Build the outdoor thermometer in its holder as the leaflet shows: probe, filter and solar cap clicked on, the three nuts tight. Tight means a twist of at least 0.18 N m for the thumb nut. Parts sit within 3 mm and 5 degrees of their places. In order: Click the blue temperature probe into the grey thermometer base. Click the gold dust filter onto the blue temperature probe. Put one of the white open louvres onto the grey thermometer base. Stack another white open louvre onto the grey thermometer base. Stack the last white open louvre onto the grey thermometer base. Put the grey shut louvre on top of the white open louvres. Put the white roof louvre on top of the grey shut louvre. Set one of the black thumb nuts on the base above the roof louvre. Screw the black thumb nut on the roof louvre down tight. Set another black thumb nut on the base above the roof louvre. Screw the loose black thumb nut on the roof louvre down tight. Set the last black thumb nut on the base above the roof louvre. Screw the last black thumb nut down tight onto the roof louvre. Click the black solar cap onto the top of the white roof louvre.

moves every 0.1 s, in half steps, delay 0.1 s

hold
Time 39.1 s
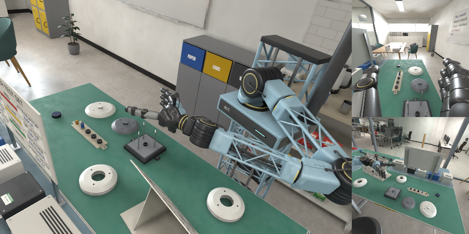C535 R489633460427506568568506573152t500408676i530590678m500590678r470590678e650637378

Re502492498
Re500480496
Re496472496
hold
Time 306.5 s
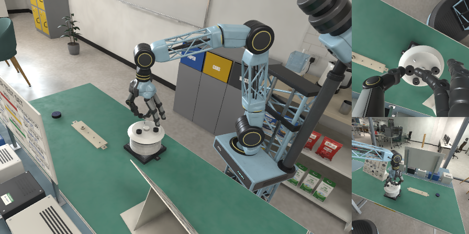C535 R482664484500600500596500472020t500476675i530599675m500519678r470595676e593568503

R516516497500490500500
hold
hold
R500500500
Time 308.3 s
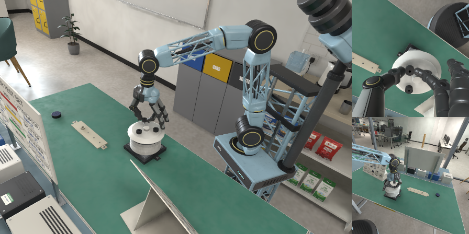C535 R484670485500600500597500477020t500476675i530599675m500519678r470595676e594567503

R500508500
R500506500
R500504500
hold
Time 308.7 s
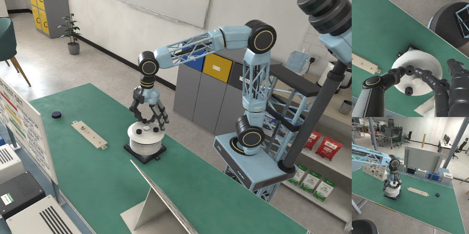C535 R484672485500600500597500477020t500476675i530599675m500519678r470595676e593568503

hold
R500500500500534500500
R500500500500568500500
R500500500500580500500
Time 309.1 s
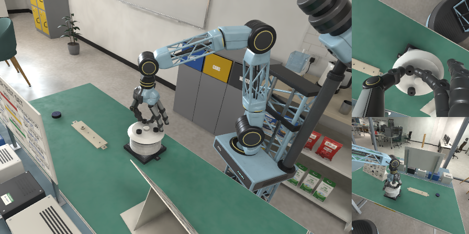C535 R484672485500600500588500453020t500476675i530599675m500519678r470595676e593568503

R500500500500580500500
R500500500500580500500
R500500502500582500500
R500502502500582500500
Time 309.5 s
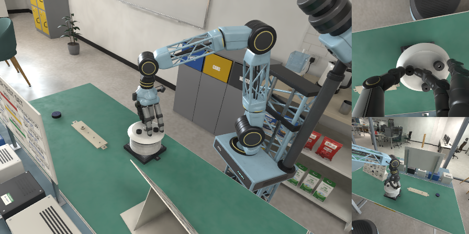C535 R484672485500600500545500411019t500476675i530599675m500519678r470595676e593568502

R500502502500582500500
R500500502500580500500
R502500502500580500500
R502502502500582500500
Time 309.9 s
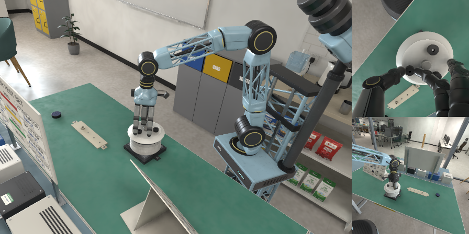C535 R484672485500600500484500401019t500476675i530599675m500519678r470595676e593568501

R502502502500582500500
R502500502500580500500
R502500502500580500500
R502502502500580500500
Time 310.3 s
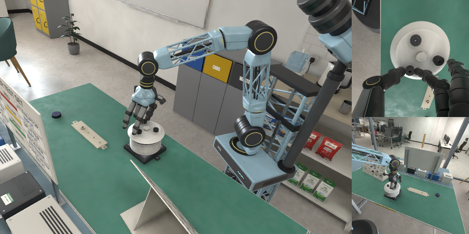C535 R484672485500600500430500429019t500476675i530599675m500519678r470595676e593568500

R502502502498580500500
R502502502498582500500
R502502502500582498500
R502502500500580498500
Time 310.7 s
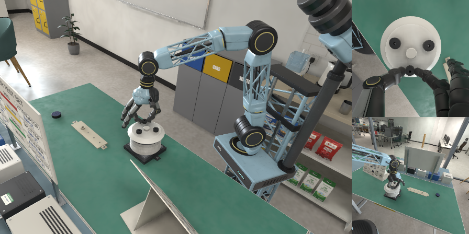C535 R484672485500600500401500483019t500476675i530599675m500519678r470595676e593568500

R502502500500580500500
R504500500500580500500
R504502500500582500500
R502502500500582500500
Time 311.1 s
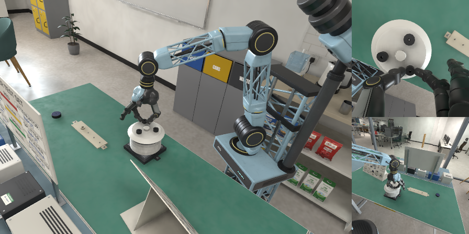C535 R484672485499600500410499544019t500477675i530599675m500519678r470595676e594568499

R502502500498580498500
R502502500498580498500
R502502500500580500500
R502502500500580500500
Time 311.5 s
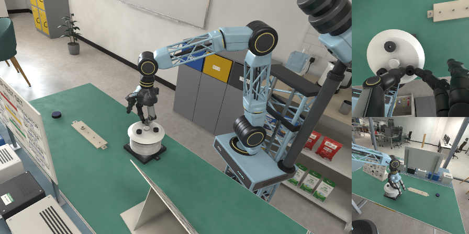C535 R484672485500600500452500588019t500476675i530599675m500519678r470595676e594568498

R502502500500582500500
R502502500500582500500
R502502500500580500500
R502502500498580500500
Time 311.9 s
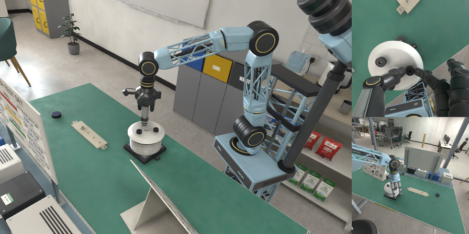C535 R484672485500600500512500599019t500476675i530599675m500519678r470595676e594568497

R502502500498580500500
R502502498500580498500
R500502498500582498500
R500502500500580500500
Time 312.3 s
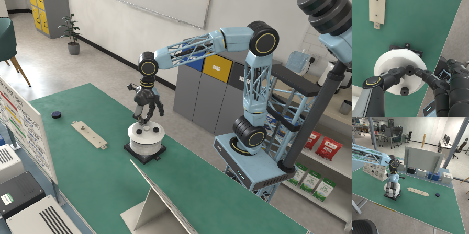C535 R484672485500600500568500574019t500476675i530599675m500519678r470595676e594568497

R502502500500552500500
R500502500500520500500
hold
hold
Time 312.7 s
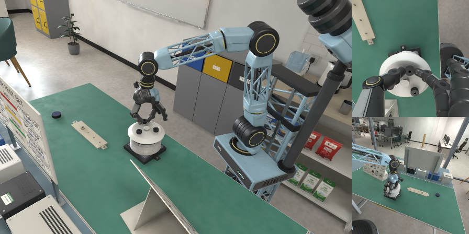C535 R484672485500600500583500555019t500476675i530599675m500519678r470595676e594568496

R500500500t500505499m500492497
R500498500t500501500m500499500
R500492500t500499500m500501500
R500486500
R500484500t500499499m500500499
R500486500m500501500
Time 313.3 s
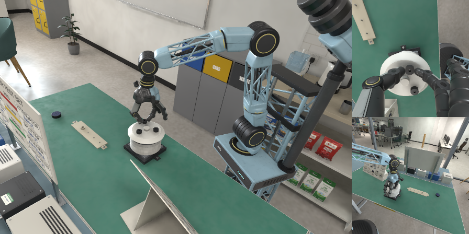C535 R484670485500600500583500556022t500475675i530599675m500520678r470595676e595567497

R500490500t500498500i500512493m500504500r500513493
Rt500499501i500518488r500517491
Ri500518487m500503500r500517490
Ri500512491r500515489
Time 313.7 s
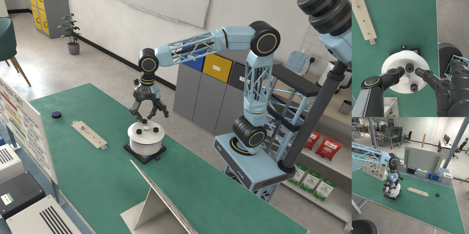C535 R484669485500600500583500556026t500473675i530611667m500523678r470608669e595567497

R500500500500494500500i500511491m500499500r500515489
R500500500500466500500t500504500m500496500
R500500502500438500500t500505500
R500500502500424500500m500496500
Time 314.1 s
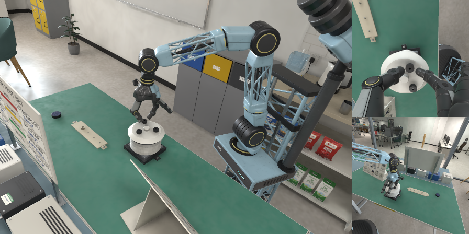C535 R484669485500600500572500569023t500475676i530624658m500522678r470625657e595567497

R500500500500418500500t500502499
R500500500500418500500t500508497i500496504m500487495r500498501
R500500500500418500500t500502500i500501500m500499500r500501499
R498500500500418500500t500506498i500497503m500491497r500500499
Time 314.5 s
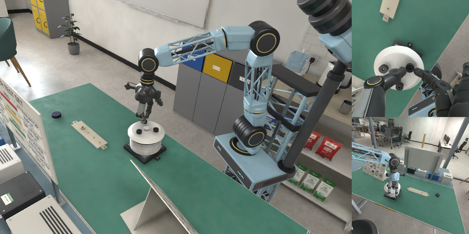C535 R484669485500600500518500598010t500480674i530624658m500514676r470621660e595567498

R498500500500418500500t500497502i500501499m500506503r500505496
R500500500500418500500t500498501
R500500500500418500500r500503497
R500500500500418500500t500499501i500502498r500504496
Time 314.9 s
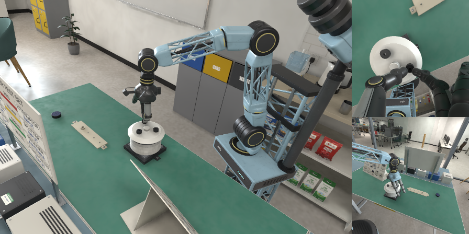C535 R484669485500600500457500590014t500480675i530623659m500517678r470622660e595567498

R498500500500418500500
R500500500500418500500
R500500498500418500500i500503497
R500500500500418500500
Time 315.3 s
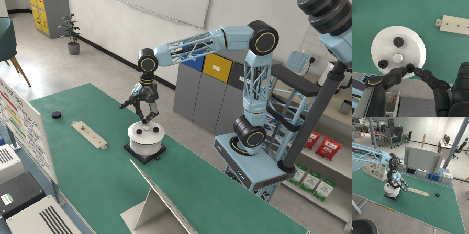C535 R484669485500600500412500547016t500479676i530622659m500518678r470621660e594567499

R500500500500418500500
R500500500500418500500
R500498500500420500500
R500498500500420500500
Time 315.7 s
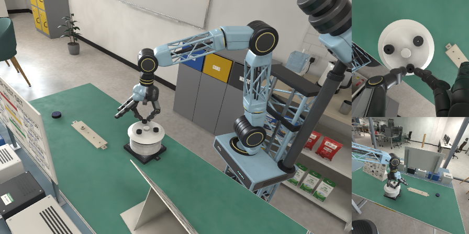C535 R484669485500600500401500486016t500479676i530622659m500518678r470621660e594567499

R502500498500418502500
R500500500500418500500
R500500500500418500500
R500500500500418500500
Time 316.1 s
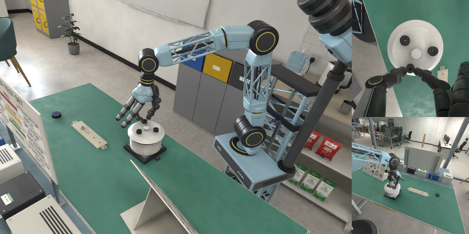C535 R484668485500600500428500431016t500479676i530622659m500518678r470621660e594567500

R502500500500418500500
R502500498500418500500
R500500500502418500500
R500498502502418500500
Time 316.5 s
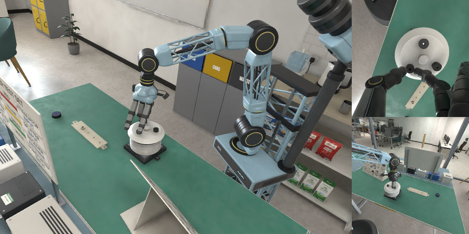C535 R484669485500600500483500401016t500479676i530622659m500518678r470621660e594567500

R500500500500418500500
R502500500500418500500
R502500500500418500500
R500500500500418500500
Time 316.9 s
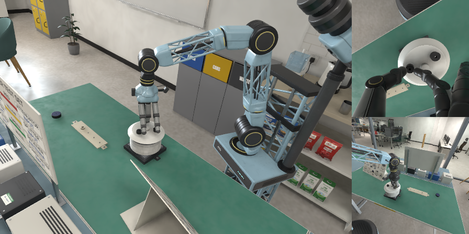C535 R485669485500600500545500410016t500479676i530622659m500518678r470621660e595567501

R500500502500420500500
R500500502500420500500
R500500500500418502500
R500500500500422502500
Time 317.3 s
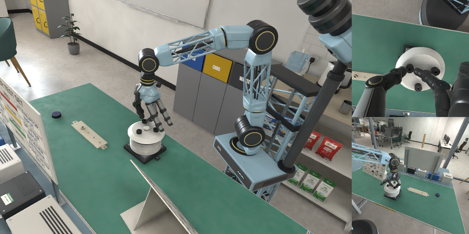C535 R485669485500600500588500453016t500479676i530622659m500518678r470621660e595567502

R502506500500450500500
R500512502500486500500
R498512500500528500500
R500506500500564500500
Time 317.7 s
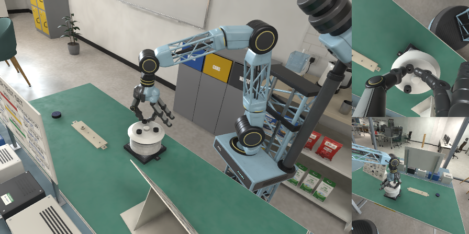C535 R484670485500600500598500479015t500480676i530622659m500518678r470621660e594567502

R500504500500582498500t500499500
R502504500500586498500
R502504500500584500500
R502504500500584500500
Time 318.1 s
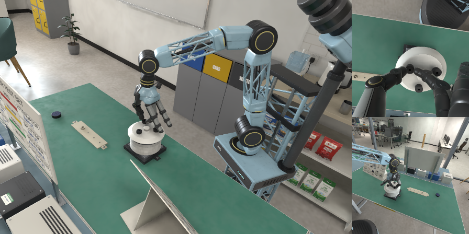C535 R484670485500600500569500428016t500480675i530622659m500519678r470621660e594567501

R500504500500584498500
R500504500498584498500
R500504500498584500500
R500502500500584500500
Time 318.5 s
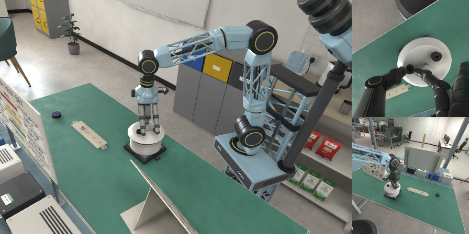C535 R484670485500600500513500401016t500479675i530622659m500519678r470621660e594567501

R500504500500584498500t500500501
R500504500500584500500m500499499
R500502500498584500500
R500502500498584500500
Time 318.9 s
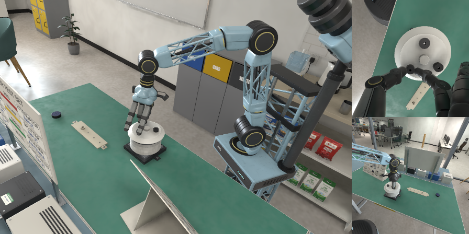C535 R484670485500600500452500412017t500479676i530622659m500520678r470621660e594567500

R500504500500584500500m500498500
R500504500500584500500
R500504500498584500500
R500504500498584500500
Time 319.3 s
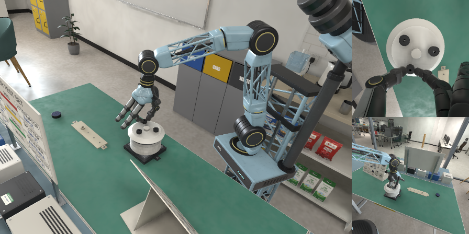C535 R484670485500600500410500457017t500479676i530622659m500519678r470621660e594567499

R500504500500584500500
R500504500500586498500m500497499
R500504500498584500500
R500504500498584500500
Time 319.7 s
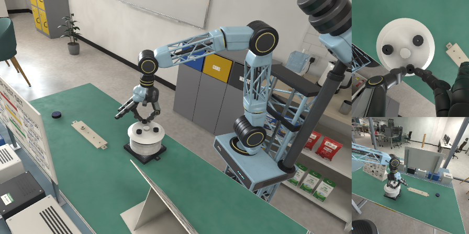C535 R484670485500600500402500519016t500479676i530622659m500519678r470621660e594568498

R502504502500584500500
R500504500500584500500
R502504500500584500500
R502504502500584500500
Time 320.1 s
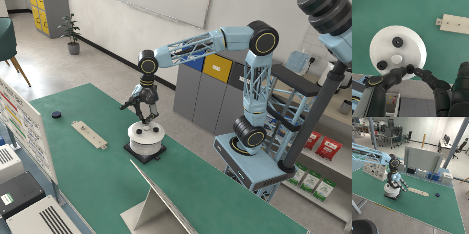C535 R484670485500600500432500573016t500479676i530622659m500519678r470621660e594567498

R500504500500584500500
R500504500500584500500t500500499
R502504500500584498500
R502504500500584498500m500498500
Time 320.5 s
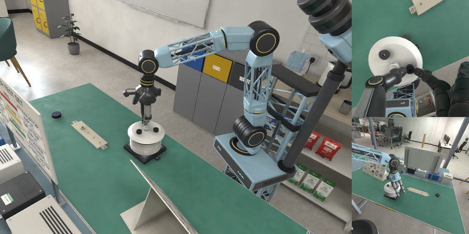C535 R484670485500600500488500599017t500479676i530622659m500519678r470621660e595568497

R500504500500584500500
R502504500500584500500t500501500m500498500
R502504500500584500500t500502500
R500504500500584500500
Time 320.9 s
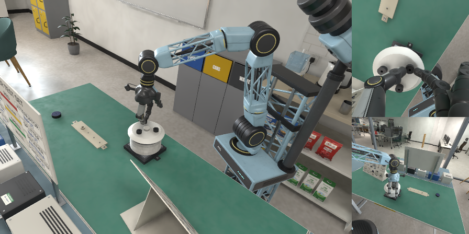C535 R484670485500600500548500587017t500478676i530622659m500518678r470621660e595567496

R502504500500580500500
R502504500500554500500m500499500
Rt500503500
R500504500
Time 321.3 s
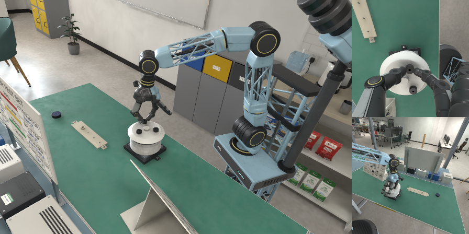C535 R485670485499600500583500556017t500478676i530622659m500518678r470621660e595567496

hold
Rt500503499
R500498502t500503499m500499500
R500492502500498498500
R500492502500470500500t500503499
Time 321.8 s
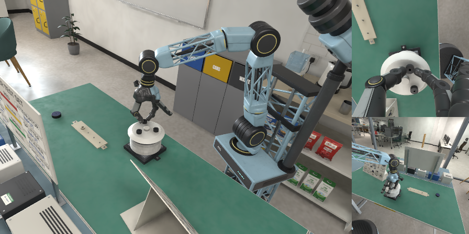C535 R484670485500600500583500556016t500479676i530622659m500518678r470621660e595567496

R500496500500436500500m500501500
R500498500500420500500t500499500m500501500
R500500500500418500500
R500500500500418500500
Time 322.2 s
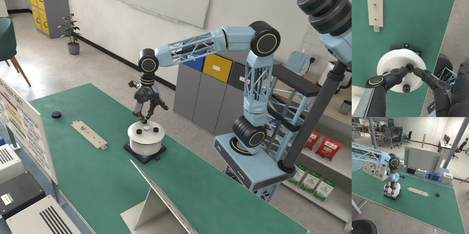C535 R484669486500600500548500588014t500481675i530622659m500518678r470621660e595567497

R500500500500418500500
R498500500500418500500
R500498500500418500500
R500500500500418500500
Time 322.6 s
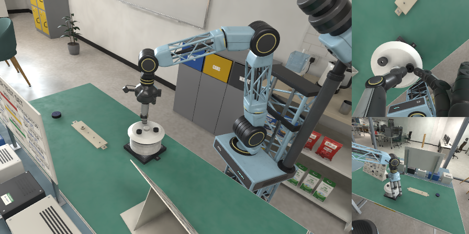C535 R484669486500600500486500599015t500480676i530622659m500518678r470621660e595567497

R498500500500418500500
R498500500500420500500
R500500498500420500500
R500500500500418500500
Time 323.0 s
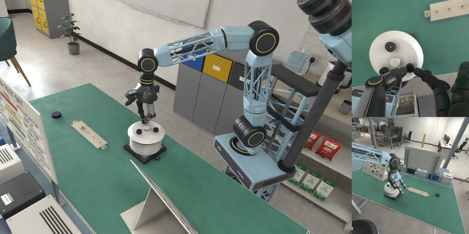C535 R484669485500600500431500572015t500480676i530622659m500518678r470621660e594567498

R500500500500418502500
R500500498500418502500
R500500500500418500500
R500500500502418500500
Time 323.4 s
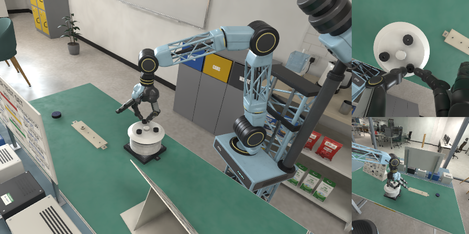C535 R484669485500600500402500518015t500480676i530622659m500518678r470621660e595567498

R500500500502418500500
R502498500500418500500
R500500500500418500500
R500500498500418500500
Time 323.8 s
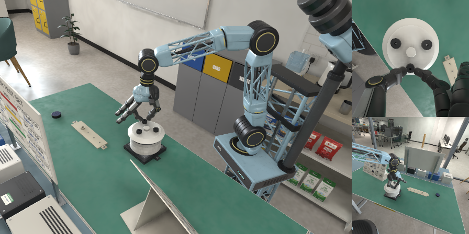C535 R484669485500600500410500456015t500480676i530622659m500518678r470621660e595567499

R500500500500418500500
R500500500500418500500
R502500500502418500500
R502500500502418500500
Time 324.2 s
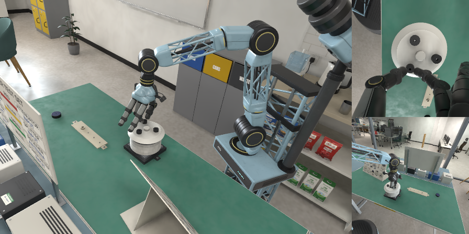C535 R484669485500600500453500412015t500480676i530622659m500518678r470621660e595567500

R502500498500418500500
R500498500500420500500
R500500500500420500500
R500500500500418500500
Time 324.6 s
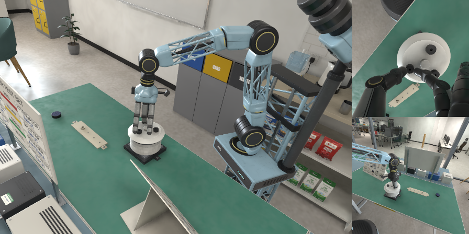C535 R484669485500600500514500401015t500480676i530622659m500518678r470621660e595567500

R500500502500418500500
R500500502500418500500
R502500500500418500500
R502500500502418500500
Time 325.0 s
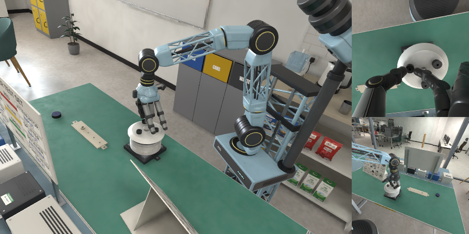C535 R484669485500600500570500428015t500480676i530622659m500518678r470621660e595567501

R500500500502418500500e499500510
R500500500500422500500
R500506502500450500500
R500512500500486500500
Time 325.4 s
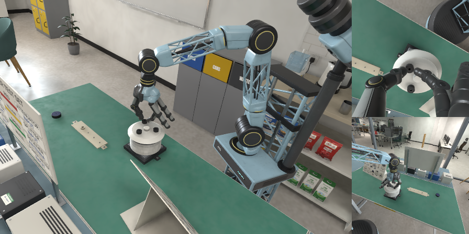C535 R485669485500600500598500479015t500480676i530622659m500518678r470621660e594567502

R498512500500530500500
R500506500498566500500
R502506500500582500500t500498501
R502506500500584500500
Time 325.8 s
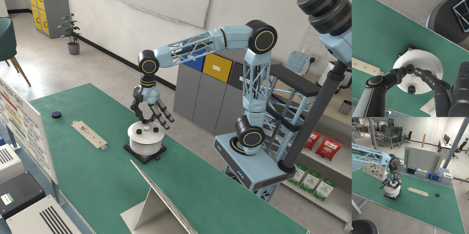C535 R484670485500600500588500453015t500481675i530622659m500519678r470621660e594567502

R500506500500584500500
R500506500498584498500
R500506500498584498500t500497502
R500506500500584498500
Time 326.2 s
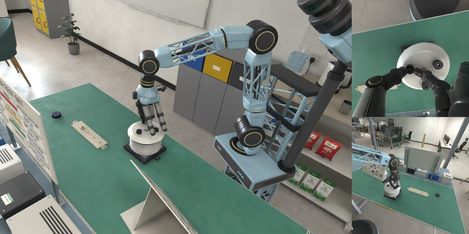C535 R484670485500600500544500410015t500480675i530622659m500519678r470621660e594567501

R500506500500584498500
R500506502500586500500
R502506502500586500500
R502506500498584500500t500496502
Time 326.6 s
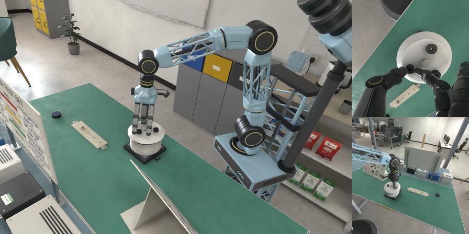C535 R484670485500600501481500402016t500480676i530622659m500519678r470621660e594567500

R500506500498584500500m500499499
R500506500498584498500
R500506500498584498500
R500504500500584500500m500498500
